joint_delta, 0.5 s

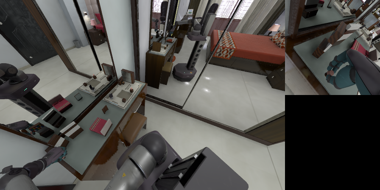R joints -99 83 -75 72 42 70 83, 400 445 68, 0 1 -100, 72 -69 -1, 9, tips 16 33 124, 23 57 125, 6 58 125, -9 40 60, -21 39 55. Torso joints 670. Base. Head -38 48. Camera 3 109 775, 53 -41 -75, -61 -79 0

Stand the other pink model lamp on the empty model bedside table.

R499488484564504491486491t500508498i499496498m501496499r499502497l500501498 B500500500 E500500
